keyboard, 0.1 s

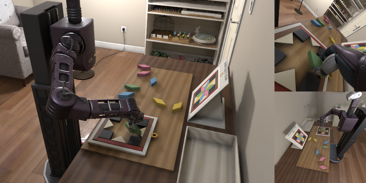R 5 751 879, 1 100 0, 28 0 96, 22, tips 13 15 105, 12 63 106, 5 36 58, -8 34 52, -18 34 46. Base. Camera 824, 2 54 84, 100 -3 0

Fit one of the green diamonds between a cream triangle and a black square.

> a1 f8 x15
